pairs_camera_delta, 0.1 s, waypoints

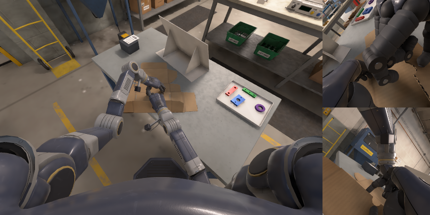R -60 -45 708, -29 -16 94, -31 -92 -25, 28, tips 15 18 106, 16 78 107, 6 44 74, -10 40 66, -21 39 60. L -41 -92 787, 1 48 88, -99 10 -5, 81, tips 14 1 125, 21 -95 126, 4 -95 125, -12 -96 122, -28 -97 106. Base. Head 0 60. Camera 1454, 0 -50 -87

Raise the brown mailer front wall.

R: position x=+0 y=-2 z=-1 rotation rx=-0.8 ry=+0.3 rz=-0.2 grip=+1 thumb thumb_x=-1 thumb_y=-1 thumb_z=+0 index index_x=-1 index_y=+0 index_z=+1 middle middle_x=+0 middle_y=+0 middle_z=+0 ring ring_x=+0 ring_y=-1 ring_z=+0 little little_x=+0 little_y=-1 little_z=+0 | L: position x=-1 y=+8 z=+8 rotation rx=-1.0 ry=-0.2 rz=-0.2 grip=+1 thumb thumb_x=+1 thumb_y=+0 thumb_z=+0 index index_x=+0 index_y=-1 index_z=+0 middle middle_x=+0 middle_y=-1 middle_z=+1 ring ring_x=+0 ring_y=+0 ring_z=+0 little little_x=+0 little_y=+1 little_z=+0 | base forward=+0 left=+0 turn_left=+0.0 | head pan=-0.2 tilt=-0.1
